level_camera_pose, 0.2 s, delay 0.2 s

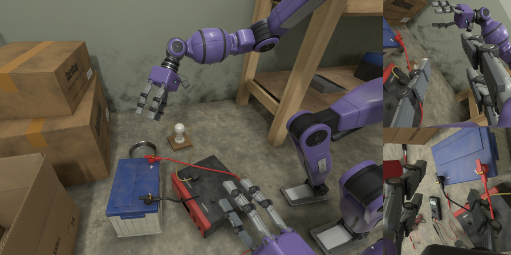R -130 398 568, -32 75 -58, 37 67 65, 70. L 104 382 229, -44 1 90, 35 -92 18, 52. Camera 806, 2 63 78, 100 -3 0
R467600392468575442537567565070 L526596307456501590535408518052

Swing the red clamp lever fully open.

R467609392467574442537567565070 L526605307456501590535408518052
